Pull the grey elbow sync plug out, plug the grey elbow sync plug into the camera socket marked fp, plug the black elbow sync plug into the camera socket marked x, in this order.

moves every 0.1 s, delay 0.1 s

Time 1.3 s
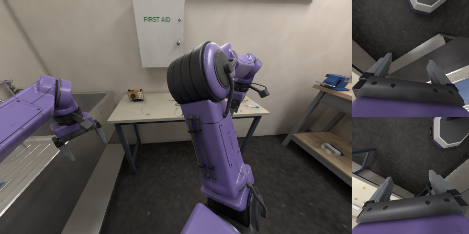C535 R566578368500600500438500422094e511515305 L421585325500600500438500422094e428547243 E448534

hold
B501500497
B502500489
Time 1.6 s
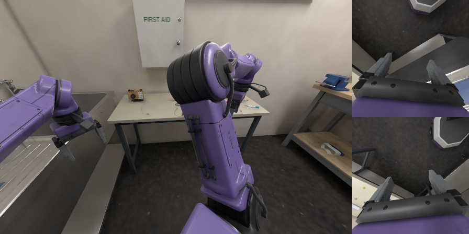C535 R566578368500600500438500422094e511515305 L421585325500600500438500422094e428547243 E448534

R500500500 B504500478
R501500500 L501500501 B506500466
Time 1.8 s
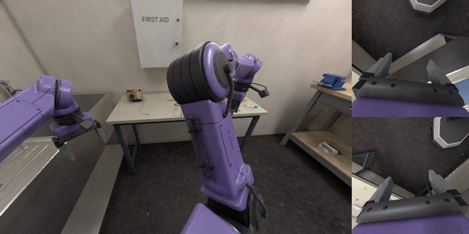C534 R566578368500600500438500422094e510515305 L421585325500600500438500422094e428547242 E448534

B508500456
R502500500 B509500446
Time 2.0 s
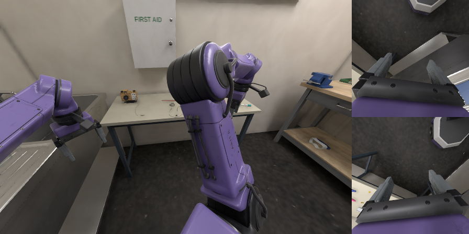C534 R566578368500600500438500422094e510515305 L421585325500600500438500422094e428548242 E448534

L501500500 B511499438
B513499430
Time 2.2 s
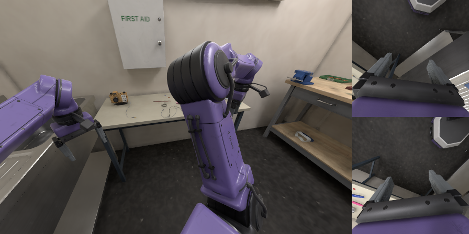C535 R566578368500600500438500422094e509515305 L421585325500600500438500422094e428548241 E448534

L501500501 B514499425
B514499421
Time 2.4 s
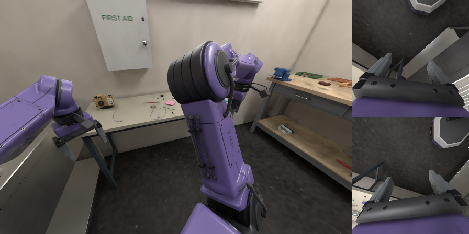C534 R566578368500600500438500422094e509515305 L421585325500600500438500422094e428548241 E448534

R501500499 B515499418
L501499500 B515499416
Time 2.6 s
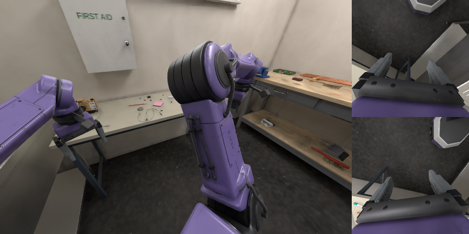C535 R566578368500600500438500422094e509515305 L421585325500600500438500422094e428548240 E448534

B515499417
B515499419
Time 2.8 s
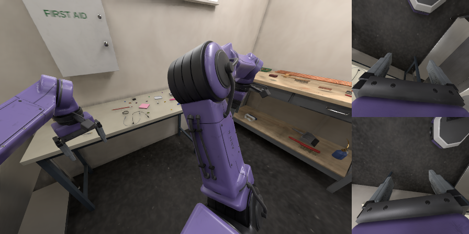C535 R566578368500600500438500422094e511515305 L421585325500600500438500422094e428548243 E448534

R500500500 B514499423
B513499427
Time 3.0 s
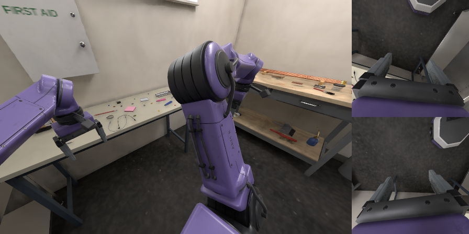C535 R566578367500600500438500422094e509515305 L421585325500600500438500422094e428548241 E448534

L500500499 B512499434
B511499442
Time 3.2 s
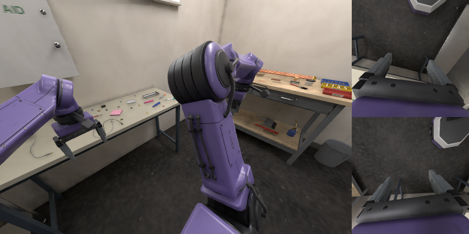C535 R566578368500600500438500422094e509515305 L421585325500600500438500422094e429548241 E448534

B509499451
L499500499 B507499461
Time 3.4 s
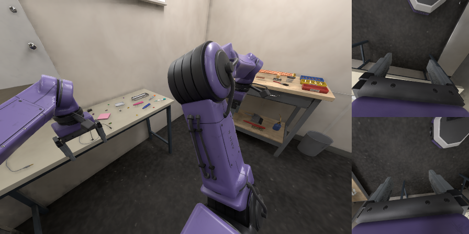C535 R566578368500600500438500422094e510515305 L421585325500600500438500422094e428548241 E448534

R499499500 B505500472
L499499498 B503500484
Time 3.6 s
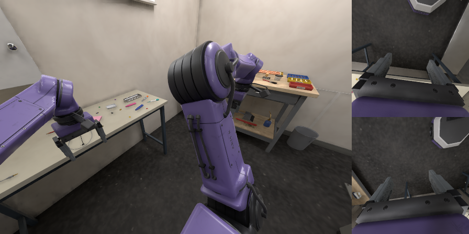C535 R566578368500600500438500422094e510515305 L421585325500600500438500422094e428548242 E448534

R497499500 B502500494
B506500502
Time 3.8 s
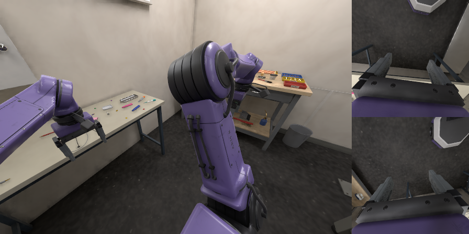C535 R566578368500600500438500422094e511515305 L421585325500600500438500422094e428548243 E448534

L499500499 B515500507
B526500512
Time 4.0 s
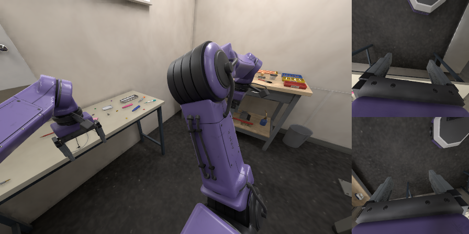C534 R566578368500600500438500422094e511515305 L421585325500600500438500422094e428548243 E448534

B536500517
B544501522
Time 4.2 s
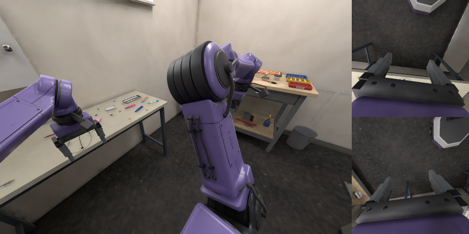C534 R566578368500600500438500422094e512515304 L421585325499600500438500422094e428547243 E448534

B552501525
B559501527
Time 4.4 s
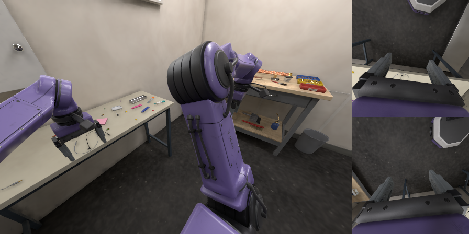C535 R566578368500600500438500422094e513515303 L421585325500600500438500422094e429547242 E448534

B564501528
R498501501 B568502532
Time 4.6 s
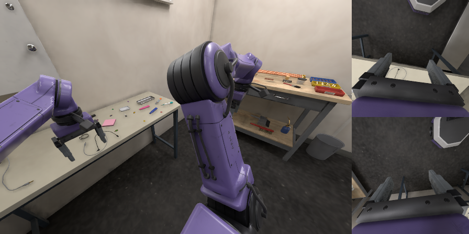C534 R566578368500600500438500422094e514515303 L421585325500600500438500422094e430547242 E448534

B571502533
L498500499 B573502532
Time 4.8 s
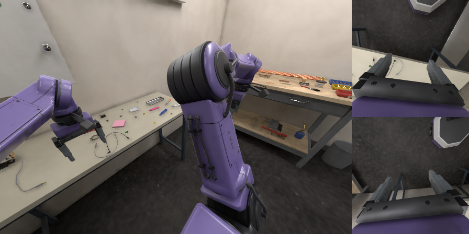C535 R566578368500600500438500422094e514515302 L421585325500600500438500422094e430547241 E448534

B573502531
B571502532
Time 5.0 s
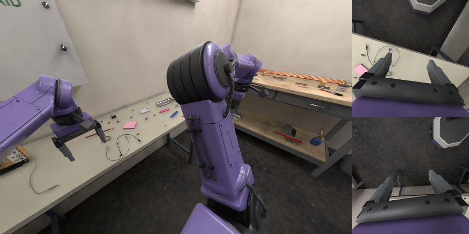C535 R566578368500600500438500422094e514515303 L421585325500600500438500422094e431547241 E448534

B568502531
B563502528
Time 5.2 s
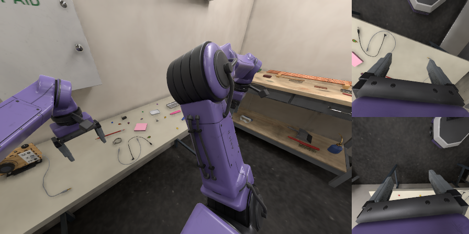C535 R566578368500600500438500422094e514515302 L421585325500600500438500422094e431547241 E448534

B558502525
B551501522
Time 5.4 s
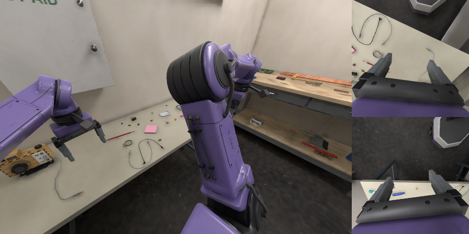C535 R566578368500600499438500422094e514515303 L421585325500600500438500422094e430547241 E448534

L502499499 B543501518
R502499499 B534501514
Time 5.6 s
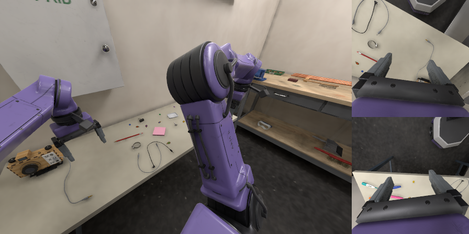C535 R566578368500600499438500422094e513515303 L421585325500600500438500422094e430547242 E448534

R503499498 B524501511
B514500505
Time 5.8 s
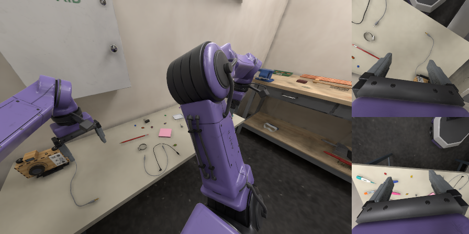C535 R566578368500600499438500422094e512515304 L421585325500600500438500422094e429547242 E448534

hold
L503498499
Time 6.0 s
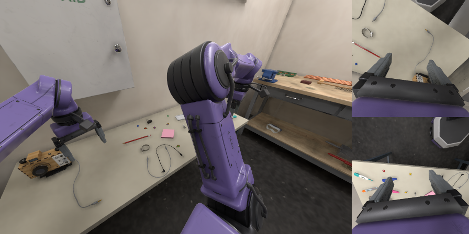C535 R566578368501600500438500422094e512515305 L421585325500600500438500422094e428547242 E448534

hold
hold
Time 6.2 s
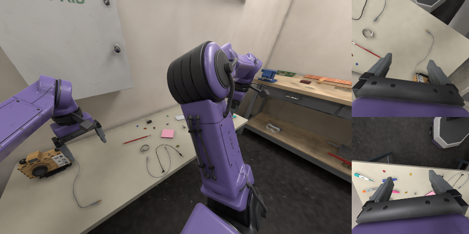C534 R566578368500600500438500422094e510515305 L421585325500600500438500422094e427547243 E448534

hold
hold
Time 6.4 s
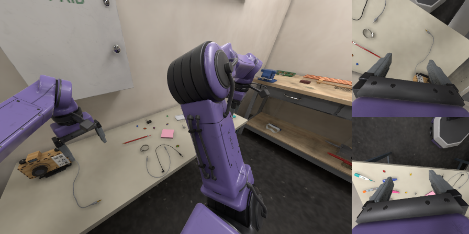C535 R566578368500600500438500422094e511515305 L421585325500600500438500422094e428547243 E448534

hold
E501500
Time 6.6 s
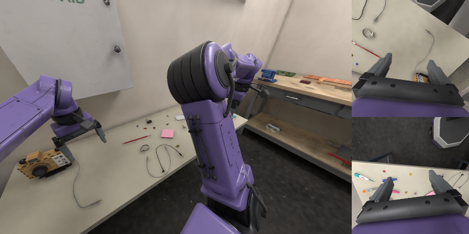C535 R566578368500600500438500422094e511515305 L421585325500600500438500422094e428547243 E448534

E514503
E542508
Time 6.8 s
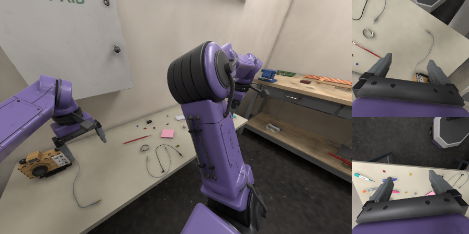C535 R566578368500600500438500422094e511515305 L421585325500600500438500422094e427547243 E448534

E576514
E603519
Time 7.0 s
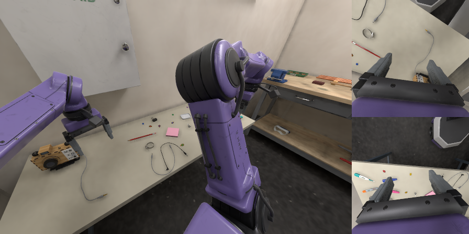C535 R573578364500600500434500425094e514515304 L426585329500600500434500425094e428547247 E451535

E613520
E602518
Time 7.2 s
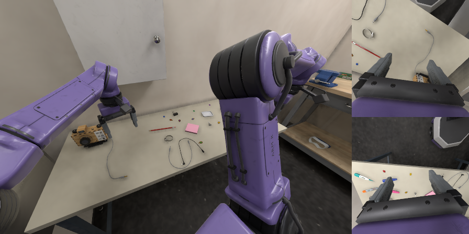C537 R597577348500600500421500439094e528514301 L446584341500600500421500439094e433547260 E462537

E572513
hold
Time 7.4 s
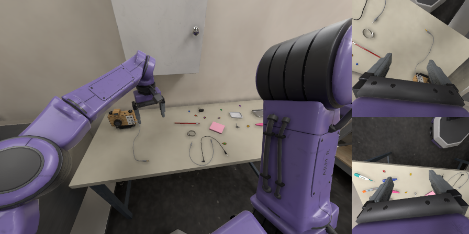C540 R626576317500600500407500463094e547513291 L479583353500600500407500463094e444546279 E478540

hold
hold
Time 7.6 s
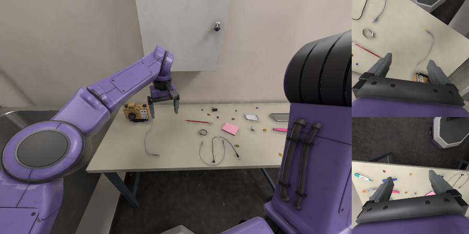C541 R633576307500600500404500471094e551513287 L489583354500600500404500471094e448545283 E483541

hold
hold
hold
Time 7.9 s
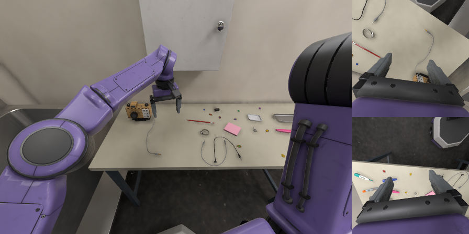C541 R633576305500600500404500472094e552513286 L490583354500600500404500472094e448545284 E484541

hold
R500498500 L500498500
R500493500e500493500 L500493500e500493500
R500486500e500486500 L500486500e500486500
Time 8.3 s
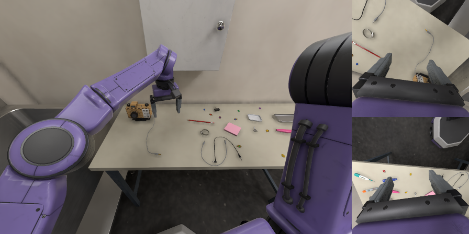C541 R633575305500600500404500472094e552513286 L490583354500600500404500472094e448545284 E484541

R500479499e500478500 L500479500e499478500
R499473499e500475499 L500473499e501475500
